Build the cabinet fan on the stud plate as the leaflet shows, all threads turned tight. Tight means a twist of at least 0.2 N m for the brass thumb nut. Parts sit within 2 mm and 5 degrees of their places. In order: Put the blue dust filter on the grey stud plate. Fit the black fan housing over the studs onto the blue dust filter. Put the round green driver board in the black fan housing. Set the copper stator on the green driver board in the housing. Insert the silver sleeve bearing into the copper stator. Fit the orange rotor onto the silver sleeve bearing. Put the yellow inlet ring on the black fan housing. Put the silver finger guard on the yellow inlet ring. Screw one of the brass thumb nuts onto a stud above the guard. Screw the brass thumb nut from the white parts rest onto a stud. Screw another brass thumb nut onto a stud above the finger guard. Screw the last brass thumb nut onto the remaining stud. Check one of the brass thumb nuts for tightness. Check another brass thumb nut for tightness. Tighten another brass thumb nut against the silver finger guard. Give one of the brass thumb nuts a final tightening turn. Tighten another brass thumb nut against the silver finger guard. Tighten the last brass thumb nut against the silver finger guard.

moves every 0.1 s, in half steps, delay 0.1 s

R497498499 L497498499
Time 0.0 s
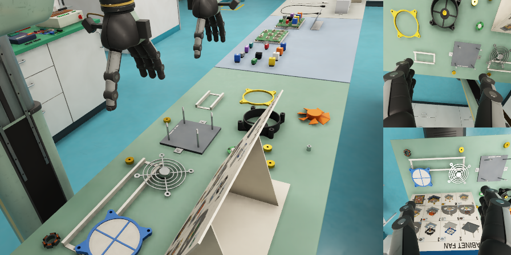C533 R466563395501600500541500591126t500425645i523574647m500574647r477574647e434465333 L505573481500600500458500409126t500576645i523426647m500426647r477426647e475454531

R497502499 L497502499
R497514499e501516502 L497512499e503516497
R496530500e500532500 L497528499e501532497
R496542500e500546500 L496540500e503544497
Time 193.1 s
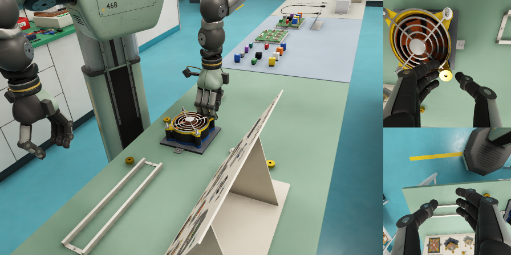C533 R409600398500600500546500589036t500472645i523525646m500526646r477526647e339515410 L506621465498600497543504590031t500526645i523477646m500476647r477477646e560522512

L497500503500386500500e498512494
L499500503502394499500
L501500502502432499500
hold
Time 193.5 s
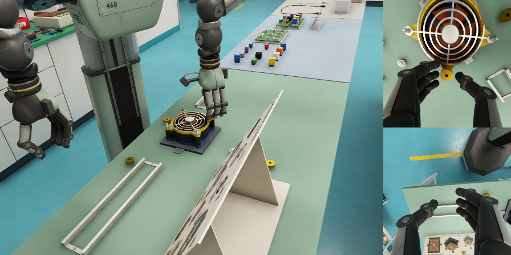C533 R408600398500600500546500589036t500472645i523525646m500526646r477526647e339514410 L506621465501600497462504592031t500526645i523477646m500476647r477477646e559524511

hold
hold
Lt500497500i500503500m500504500r500503500
Lt500496500i500504500m500505500r500504500
Lt500496500m500505499r500504500
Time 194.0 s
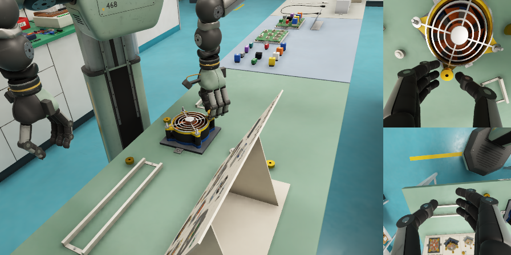C533 R408600398500600500546500589036t500472645i523525646m500526646r477526647e339514410 L506621465502600497453504588030t500525645i523477646m500477647r477477646e559524511

Lt500496500i500504500m500506499r500504500
Lt500496500i500504500m500505500r500504500
Lt500496500i500504500m500499500r500504500
Lt500496499i500501500m500502499r500501500
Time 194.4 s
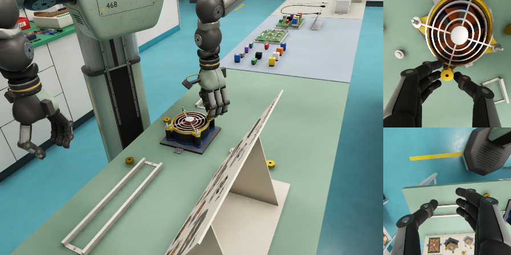C533 R409600398500600500546500589036t500472645i523525646m500526646r477526647e339514410 L506621465502600497453504588022t500521645i523482646m500481647r477482646e559524511

Lt500489496i500503499m500507498r500504499
Lt500482492i500507497m500512496r500507497
L501498502t500482492i500508497m500512496r500508497
L501498502498510501500t500481492i500507497m500514495r500507497
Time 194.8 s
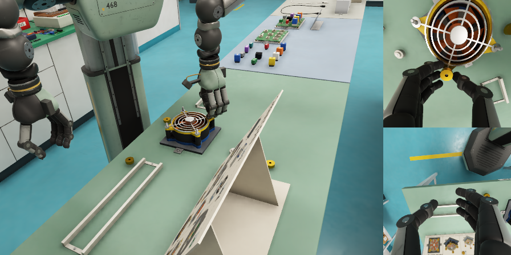C533 R408600398500600500546500589036t500472645i523525646m500526646r477526647e339514410 L506621465502600497453503588020t500518644i523486645m500481647r477487645e559524511

L502496499498528501500t500483493i500504499m500515495r500504499
L502496499498556501500t500484494e503488503
L501498497498588501500t500486494
L501496497498608501500t500487495i500499501r500499501
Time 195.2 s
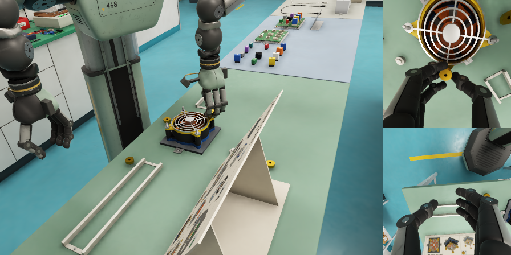C533 R409600398500600500546500589036t500472645i523525646m500526646r477526647e339514410 L506621466501600496473504596019t500516644i523493643m500480647r477493643e559523511

L499496498498612501500t500488496m500514496r500498501e500480500
L500498500498616501500t500490496i500498501
L498496501498616501500t500491497i500498501m500512497r500498501
L496498501498616501500t500492497i500497501m500511497r500498501e494478491
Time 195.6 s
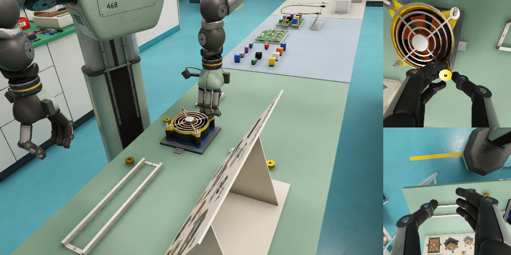C533 R409600398500600500546500589036t500472645i523525646m500526646r477526647e339514410 L507621465498600497551504586019t500517644i523492644m500480647r477492644e559520512

L496498501498614501500t500493498r500498501
L497498503498614501500t500494498r500498501
L497498503498616501500i500498501
L498498505498614501500t500494498r500498501e487476484
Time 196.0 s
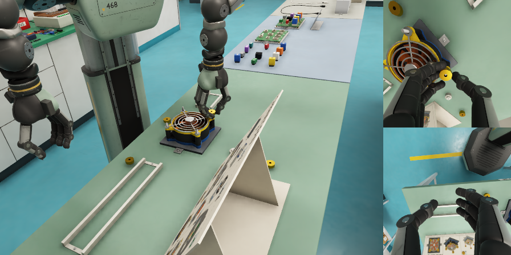C533 R409600397500600500546500589036t500472645i523525646m500526646r477526647e339514410 L507621464496600499598504517020t500517645i523489645m500480647r477490645e558516510

L498498505500616500500t500495498r500498500
L498498505499616498500i500499500m500510497
L499498507497614499500
L500498506498614501500e484474483
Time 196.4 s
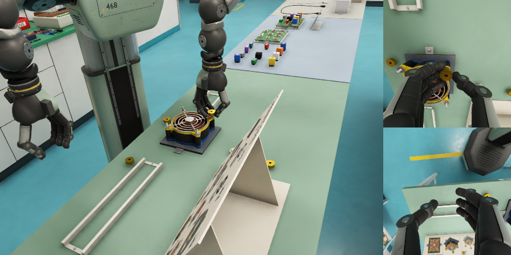C533 R408600397500600500546500589036t500472645i523525646m500526646r477526647e339515410 L506621464497600503578504438020t500518645i523488645m500480647r477488645e555511506

L502498506500614500500t500492497m500510497r500501500
L502498506499616498500t500491497i500501500
L501498504497616499500t500490496m500511496e480474482
L501498504497616499500i500502499r500502499
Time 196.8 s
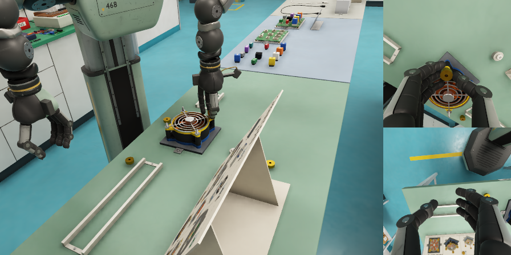C533 R408600398500600500546500589036t500472645i523525646m500526646r477526647e339514410 L506621465500600504506504400020t500519645i523488645m500481647r477488645e552506502

L503498503497614499500m500512496
L503498503497616499500e480472487
L503498503497616499500
L503498503497614499500e503500503
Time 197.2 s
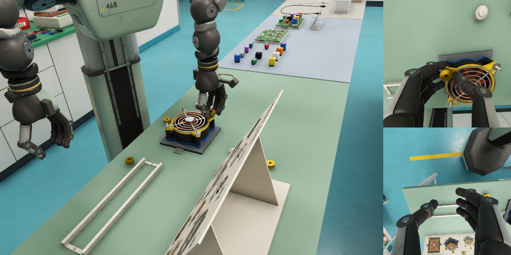C533 R409600398500600500546500589036t500472645i523525646m500526646r477526647e339514410 L505621465503600503428504430020t500518645i523489644m500481647r477490644e547501500

L504498500497614499500e520524513
L504498500497616499500
L504498499497614499500
L502498499497616499500
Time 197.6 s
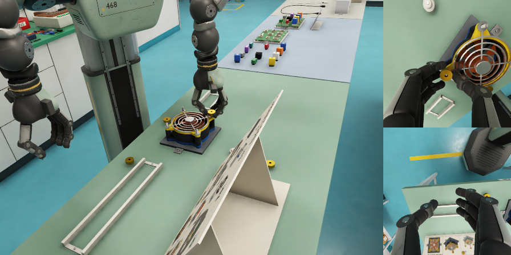C533 R409600398500600500546500589036t500472645i523525646m500526646r477526647e339514410 L506621466504600500400504507020t500518645i523489644m500481647r477490644e549502501

L501496497498614501500t500489496i500501500m500512496
L501496497498588501500r500501500
L499498498498546501500
hold
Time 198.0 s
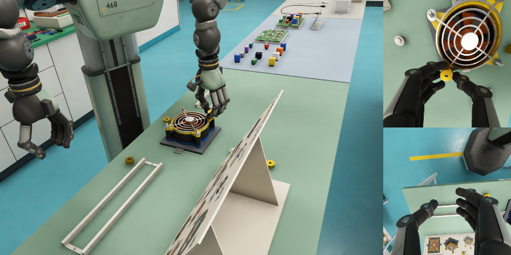C533 R409600398500600500546500589036t500472645i523525646m500526646r477526647e339514410 L506621466503600498434503575020t500518645i523490644m500481647r477490644e548498501

hold
L499496496498496501500t500492497m500509497
L499496496498492501500t500497499m500503499
L499498498500482500500t500501500m500499500r500499500
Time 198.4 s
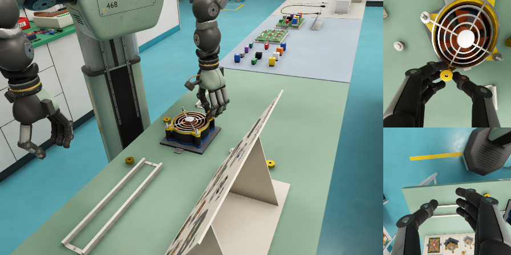C533 R409600398500600500546500589036t500472645i523525646m500526646r477526647e339514410 L506621466502600497437503578020t500519645i523490644m500481647r477491644e548498501

L499498498500466500500i500499500
L499498498500434500500t500501500i500498500m500499500r500498500e501510497
L500498500500402500500m500499500r500498500
L501498502502390499500t500503500i500496500m500497500r500496500
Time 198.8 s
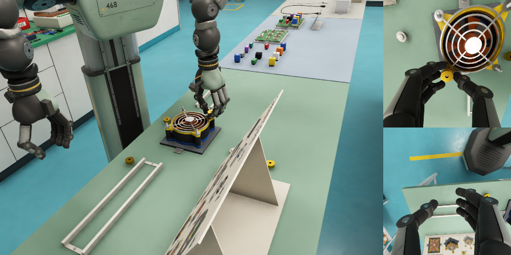C533 R408600398500600500546500589036t500472645i523525646m500526646r477526647e339514410 L506621465503600498418504557023t500520645i523490644m500480647r477490644e548499501

L501500504502386499500t500506500i500491501m500495500r500491501
L501500504502386499500t500506500i500490502r500490502e506522500
L501500502500386500500t500503500i500492502m500499500r500491502
L501498502500386500500i500495501m500501499
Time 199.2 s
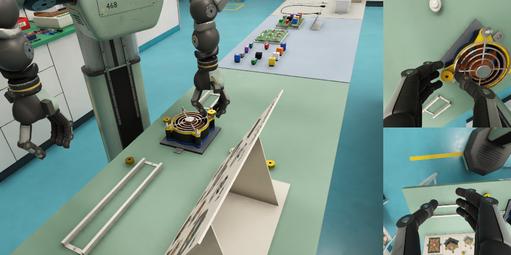C533 R409600398500600500546500589036t500472645i523525646m500526646r477526647e339514410 L506621465504600501403504477031t500525645i523482645m500476647r477482645e550504501

L501498502502388499500t500499500e511524506
L501500502502386499500i500498500
L501500502500388500500r500499500e510520509
L501498504500386500500
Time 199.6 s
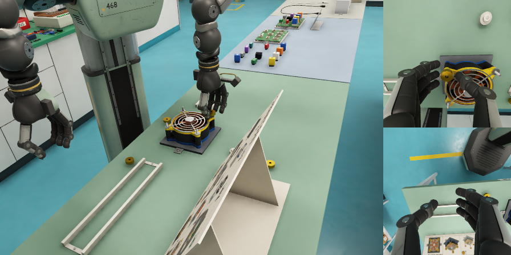C533 R409600398500600500546500589036t500472645i523525646m500526646r477526647e339514410 L506621465502600504452504412031t500526645i523477646m500477646r477478646e552509503

L501498504503386501500
L501500504503386501500
L501500504502386499500e512520514
L503500503502386499500
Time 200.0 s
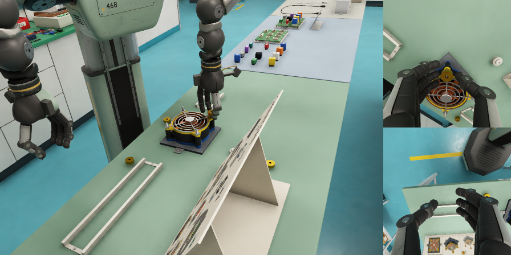C533 R409600398500600500546500589036t500472645i523525646m500526646r477526647e339514410 L506621465498600504535504406030t500525645i523477646m500477646r477477646e556515506

L501498504500388500500
L501498504500386500500e512522519
L500500504502386499500
L500500504502386499500
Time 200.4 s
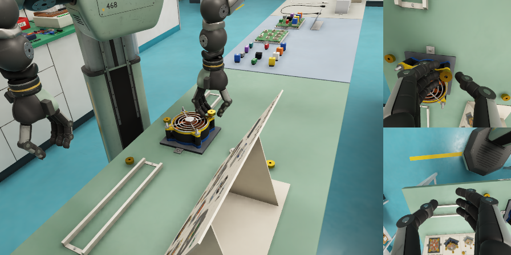C533 R409600398500600500546500589036t500472645i523525646m500526646r477526647e339514410 L506621465496600501593504464030t500525645i523477646m500477646r477477646e558519510

L500500504502386499500e506518510
L501498504500386500500
L500498504500388500500e505512507
L500498504502388499500e499492498
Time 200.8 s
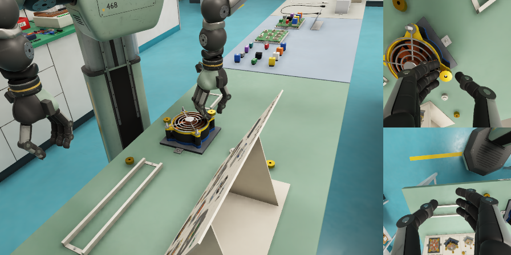C533 R408600398500600500546500589036t500472645i523525646m500526646r477526647e339515410 L506621465497600498588504547031t500525645i523477646m500477646r477477646e560523513

L499498503502386499500e497492493
L499500503500386500500
Re506500498 L497502503501388502500e497498493
Re504496499 L499498503500386500500e492484486
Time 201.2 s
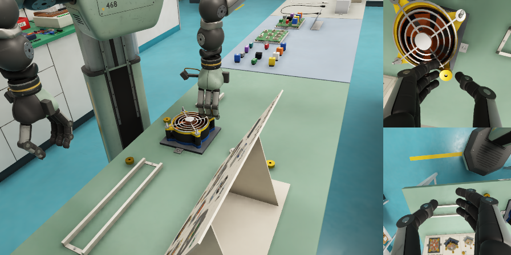C533 R408600398500600500546500589036t500472645i523525646m500526646r477526647e339514410 L506621465499600496524504597031t500525645i523477646m500477646r477477646e560524512

Re499506498 L501496502502396499500
L499498503500432500500
L499500503500476500500
hold
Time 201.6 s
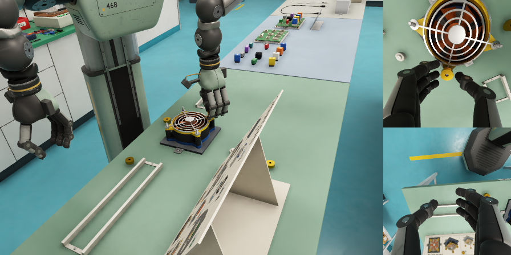C533 R408600398500600500546500589036t500472645i523525646m500526646r477526647e339515410 L506621465502600496455504589031t500525645i523477646m500477646r477477646e558522510

hold
Lt500498500i500501500m500501500r500501500
L501498502t500495500i500504500m500504500r500505500
Lt500495500
Lt500495500i500504500m500504500r500505500
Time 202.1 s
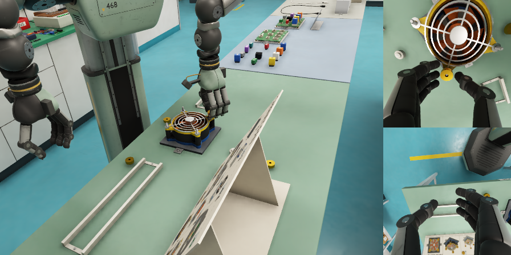C533 R409600398500600500546500589036t500472645i523525646m500526646r477526647e339515410 L506621465502600497454504589028t500524645i523478646m500478646r477478646e558522510

Lt500495500i500504500m500505500r500505500
Lt500499500i500504500m500499500
Lt500496499i500501500m500502500r500501500
Lt500488495i500504498m500506497r500504498
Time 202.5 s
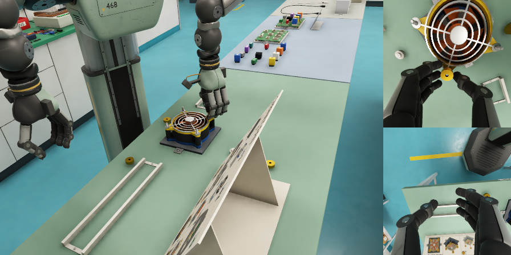C533 R409600398500600500546500589036t500472645i523525646m500526646r477526647e339515410 L506621465502600497454504589022t500520645i523483646m500480647r477484646e558522510

Lt500481492i500507497m500511496r500507497
Lt500481492r500507497
L500498500498502501500i500506498m500512496r500506498
L502498499498518501500m500514496
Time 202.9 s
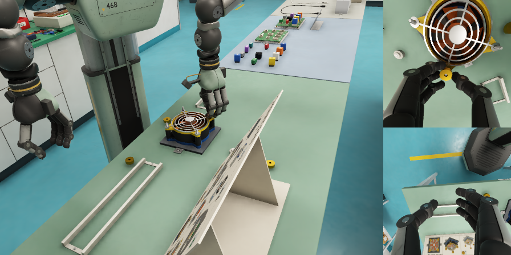C533 R409600398500600500546500589036t500472645i523525646m500526646r477526647e339515410 L506621466502600497454504589019t500516644i523489644m500480646r477490644e558522510

L501498497498542501500t500485494i500502500
L501496497498574501500t500486494m500514496e497484499
L501496497498600501500t500487495i500499501m500513496r500499501
L499498498498612501500t500489496i500498501r500498501
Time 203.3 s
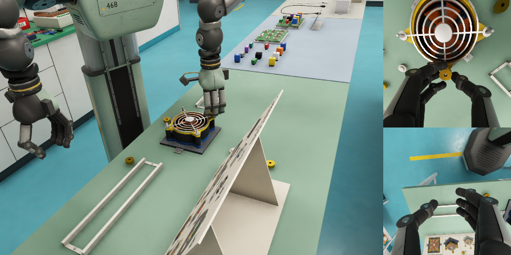C533 R409600398500600500546500589036t500472645i523525646m500526646r477526647e339515410 L506621466500600496493504600019t500516644i523491643m500479647r477493643e559521511

L499498498498614501500t500490496m500513497e500480500
L497498499498616501500t500491497i500498501m500512497r500498501
L496496501498614501500t500492497i500498501r500498501
L496498501498614501500m500511497
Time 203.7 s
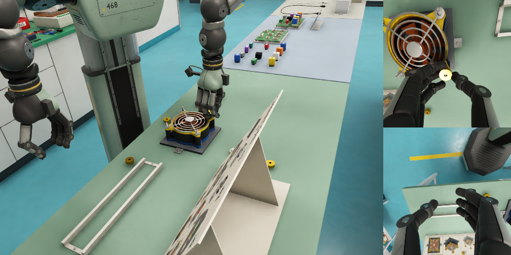C533 R409600398500600500546500589036t500472645i523525646m500526646r477526647e339515410 L507621465497600498570504572019t500516644i523489644m500479647r477491644e559517511

L497498503498614501500t500493497i500498500m500509497e491480489
L497498503498614501500m500510497r500498500
L497498503498614501500t500494498e486476482
L498498505498616501500m500511497
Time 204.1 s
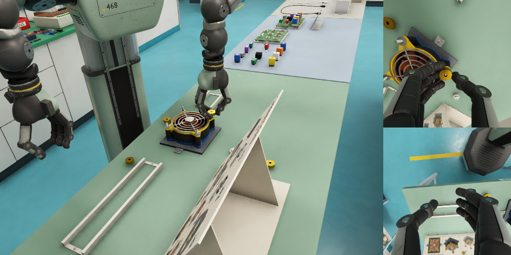C533 R408600397500600500546500589036t500472645i523525646m500526646r477526647e339515410 L507621464496600500600504496020t500517645i523488645m500479647r477489645e557513509

L498498505497616499500t500491497r500501500
L498498505499614498500t500490496i500501500m500512496e479476476
L500498506499614498500
L500498506500616500500
